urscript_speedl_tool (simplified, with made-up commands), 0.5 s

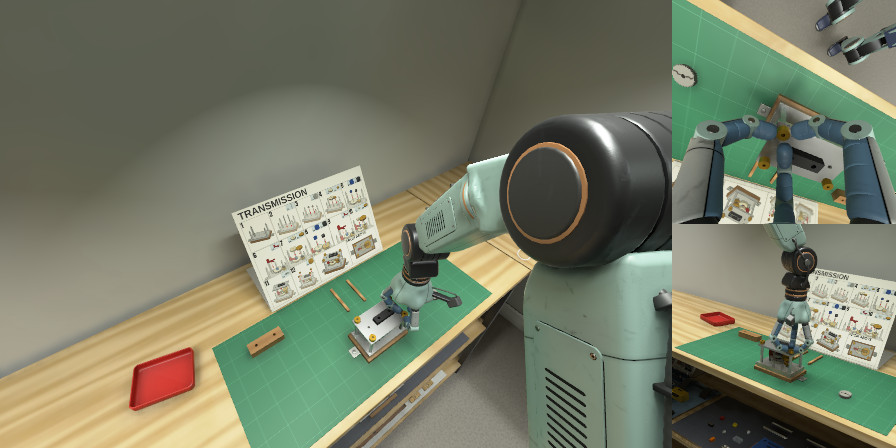R 169 633 385, 0 100 0, -84 0 -54, 19, tips 0 -17 132, 15 9 132, -15 9 132. Base. Camera 724, 0 66 75, 100 0 0

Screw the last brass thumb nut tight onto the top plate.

speedl(in_tool([0.000, 0.000, 0.005, 0.01, -0.02, -1.59]), a=5)
rq_move(245)
set_thumb([0.000, 0.010, 0.000])
set_index([-0.013, -0.006, 0.000])
set_middle([0.011, -0.008, 0.000])
set_base([0.000, 0.000, 0.000])
